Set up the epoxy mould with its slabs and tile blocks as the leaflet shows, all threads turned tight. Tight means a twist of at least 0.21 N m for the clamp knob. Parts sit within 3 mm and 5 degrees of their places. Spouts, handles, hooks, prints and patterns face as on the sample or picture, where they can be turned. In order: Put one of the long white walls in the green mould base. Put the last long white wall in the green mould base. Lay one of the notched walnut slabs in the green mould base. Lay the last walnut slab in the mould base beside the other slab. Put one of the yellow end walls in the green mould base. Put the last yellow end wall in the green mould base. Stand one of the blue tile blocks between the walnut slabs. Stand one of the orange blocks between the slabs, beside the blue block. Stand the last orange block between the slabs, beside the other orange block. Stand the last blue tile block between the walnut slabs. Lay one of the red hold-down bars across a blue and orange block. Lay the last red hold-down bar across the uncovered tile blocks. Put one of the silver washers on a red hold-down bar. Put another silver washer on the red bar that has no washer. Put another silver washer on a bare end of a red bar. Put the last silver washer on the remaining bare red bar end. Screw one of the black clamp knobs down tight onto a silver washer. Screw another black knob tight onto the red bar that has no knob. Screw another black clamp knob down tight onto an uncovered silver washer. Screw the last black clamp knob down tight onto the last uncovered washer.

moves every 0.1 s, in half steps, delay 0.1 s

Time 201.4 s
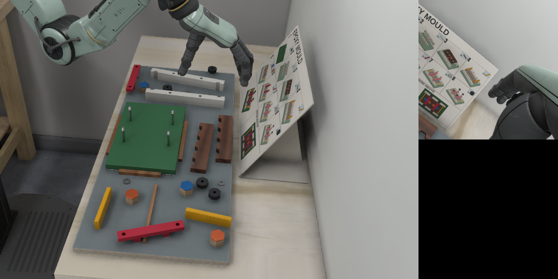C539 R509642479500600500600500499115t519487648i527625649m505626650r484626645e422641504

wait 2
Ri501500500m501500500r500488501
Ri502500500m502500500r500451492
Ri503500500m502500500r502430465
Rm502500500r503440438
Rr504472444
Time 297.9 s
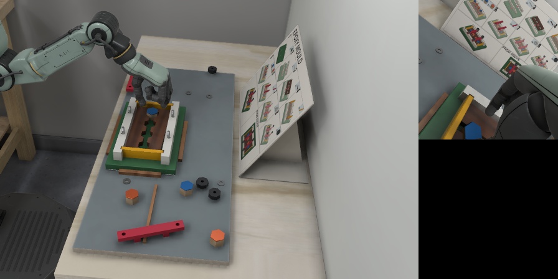C539 R471699527501600500600499492025t520525649i520587650m508552589r487548580e366683534

hold
hold
hold
hold
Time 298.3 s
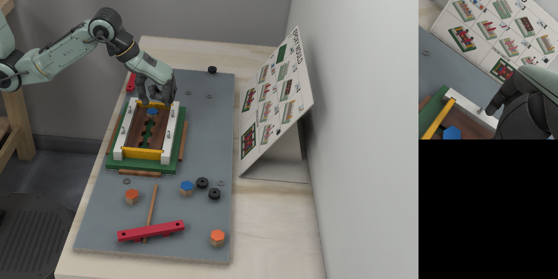C539 R474695522500600500600500492026t519525649i520588650m508552589r487548580e371682533

hold
hold
R500498500
Re509512499
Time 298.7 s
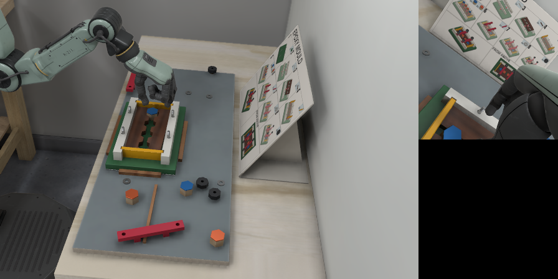C539 R474695522500600500600500492026t519525649i520588650m508552589r487548580e370682533

Re516522497
Re518526496
Re523526496
Re526530495
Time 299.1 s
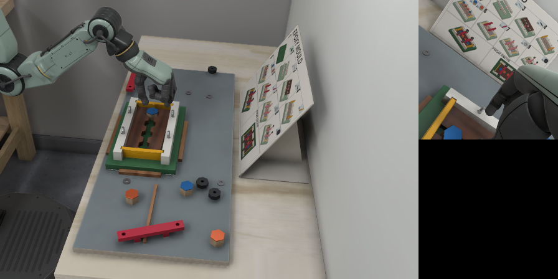C539 R474695522500600500600500492026t519525649i520588650m508552589r487548580e374688532

Re527532495
Re527530495
Re527530495
Re527528495
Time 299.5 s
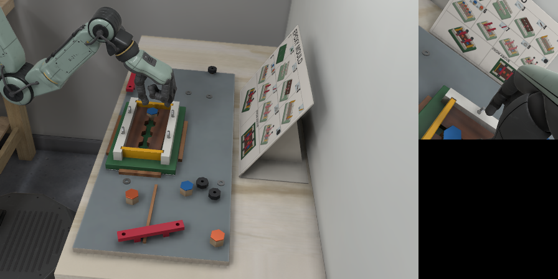C539 R474695522501600500600499492026t519525649i520588650m508552589r487548580e380695531

Re525524497
R500500500e520518497
Re514514497
R500502500
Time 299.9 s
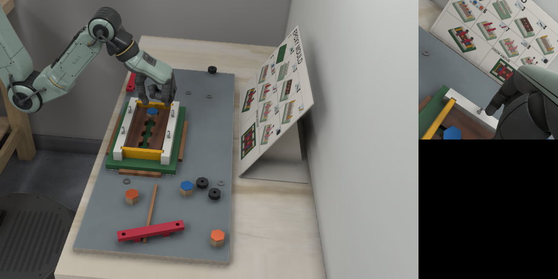C539 R474695522501600500600499492026t519525649i520588650m508552589r487548580e383699530

hold
hold
R516500457500502500500
R533500412499504502500
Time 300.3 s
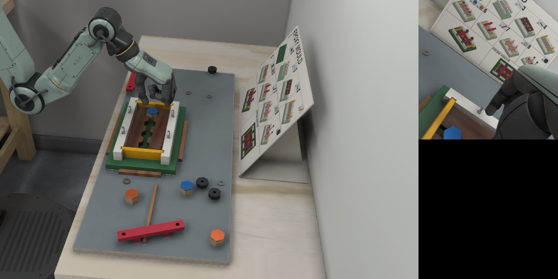C539 R474695522500600500600500492026t519525649i520588650m508552589r487548580e384699530

R542502394499506502500
R544502395500506500500
R543500398
R542498400499504497500
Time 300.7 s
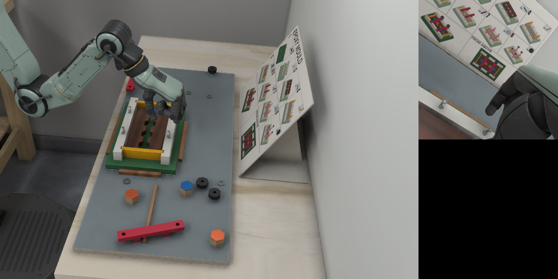C539 R482695501499600500599501488026t519525649i520588650m508552589r487548580e392695521

R543500398
R543500397498504499500
R543500397498504499500
R543500398499504497500
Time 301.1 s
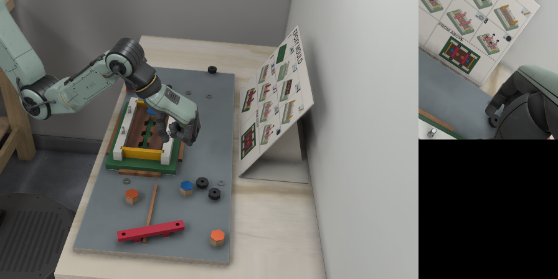C539 R493695476499600501599501486026t519525649i520588650m508552589r487548580e402686507

R542500400499504497500
R543500398498504499500
R543500397498504499500
R542500400499504497500
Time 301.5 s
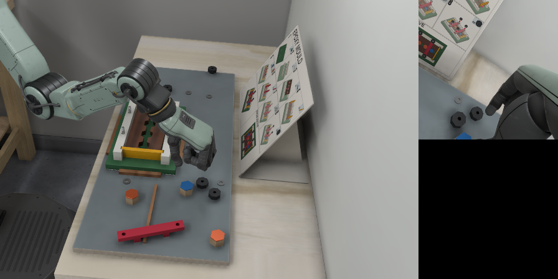C539 R502695454498600501599502483026t519525649i520588650m508552589r487548580e410674494

R539500408497504497500
R536498415497504497500
R532502427
R528508438
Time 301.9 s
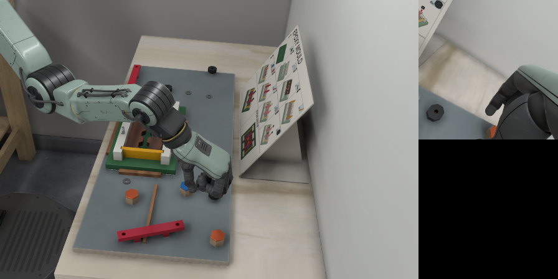C539 R510695436499600501598501481026t519525649i520588650m508552589r487548580e415663486

R525512445498502499500
R522514453
R514526469497502497500
R508538486
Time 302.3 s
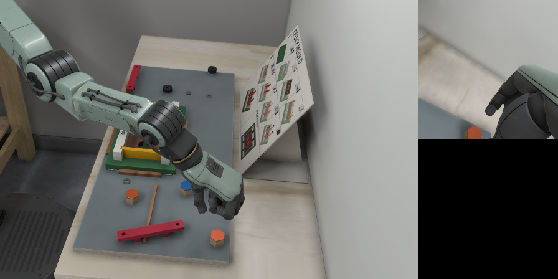C539 R515697423499600501598502480026t519525649i520588650m508552589r487548580e419649478

R503528497
hold
hold
hold
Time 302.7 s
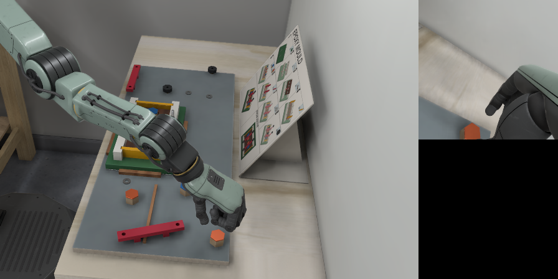C539 R516702421500600500598500480026t519525649i520588650m508552589r487548580e419647477

hold
R504518501
R504536501
R502542501500502500500
